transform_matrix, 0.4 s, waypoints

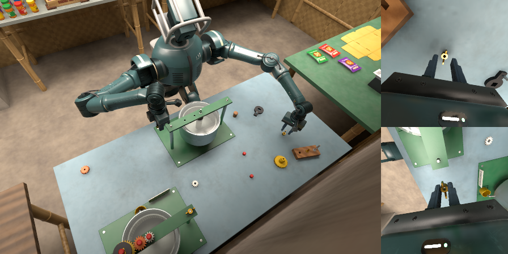R 348 -281 275, 0 -1 -100, 100 -1 0, 17. L 599 394 43, 0 0 -100, -93 -37 0, 32. Base. Camera 839 -469 1061, -45 32 -84, 53 85 5
right matrix: 0.011 1.000 0.000 0.348 1.000 -0.011 -0.008 -0.281 -0.008 0.001 -1.000 0.275; gripper: 0.017
left matrix: 0.366 -0.931 -0.001 0.599 -0.931 -0.366 0.002 0.394 -0.003 0.000 -1.000 0.043; gripper: 0.032
base: 0.000 0.000 0.000

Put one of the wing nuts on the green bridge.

right matrix: 0.009 1.000 -0.002 0.346 1.000 -0.009 -0.002 -0.231 -0.002 -0.002 -1.000 0.278; gripper: 0.000
left matrix: 0.366 -0.931 -0.001 0.599 -0.931 -0.366 0.002 0.394 -0.002 0.000 -1.000 0.043
